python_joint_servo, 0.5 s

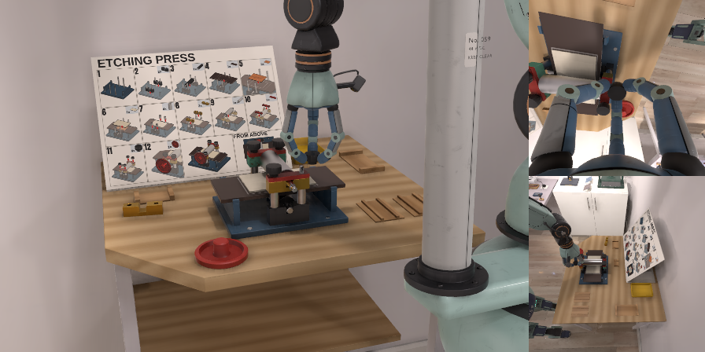R joints -30 15 122 -4 38 -124, 341 201 145, 0 0 -100, -92 38 0, 22, tips 0 -20 146, 16 9 146, -17 9 146. Torso joints 308. Base. Camera -558 561 482, 89 -27 -36, -30 -95 -2
arm.servo_j([-0.530, 0.267, 2.127, -0.078, 0.666, -2.158])
arm.gripper.move(0.022)
arm.move_thumb(0.000, -0.020, 0.146)
arm.move_index(0.016, 0.009, 0.146)
arm.move_middle(-0.017, 0.009, 0.146)
torso.move(0.308)
base.move(0.000, 0.000, 0.000)

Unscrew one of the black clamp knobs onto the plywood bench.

arm.servo_j([-0.506, 0.283, 2.310, -0.099, 0.470, -1.041])
arm.gripper.move(0.007)
arm.move_thumb(0.000, -0.011, 0.143)
arm.move_index(0.003, 0.003, 0.140)
arm.move_middle(-0.004, 0.003, 0.140)
